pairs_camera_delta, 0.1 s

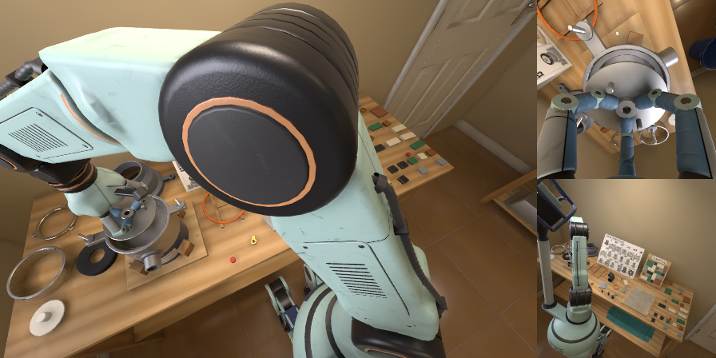R -319 83 471, 0 56 83, -59 67 -45, 22, tips 0 -20 132, 17 10 132, -14 9 132. Base. Camera 637, 0 -55 -83

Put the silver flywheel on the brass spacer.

position x=+0 y=+1 z=+0 grip=-15 thumb thumb_x=+0 thumb_y=+15 thumb_z=-10 index index_x=-20 index_y=-13 index_z=-18 middle middle_x=+19 middle_y=-10 middle_z=-15
